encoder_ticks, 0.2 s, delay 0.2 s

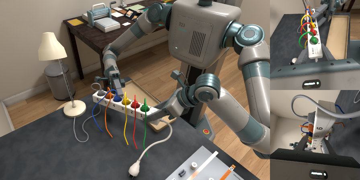R joints 22 43 -42 123 -101 7 59, 573 -49 139, 53 83 15, 9 12 -99, 57. L joints 51 38 -34 124 -100 89 -13, 553 100 147, 22 -61 -76, -97 -21 -11, 55. Torso joints 600. Camera 954 383 708, -55 -51 -66, -68 73 0
2301,2539,1569,3447,902,2124,2721,57,2631,2480,1660,3460,910,3058,1905,55,600

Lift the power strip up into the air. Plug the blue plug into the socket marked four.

2379,2591,1436,3439,925,2004,2684,52,2626,2483,1663,3466,905,3050,1898,45,600
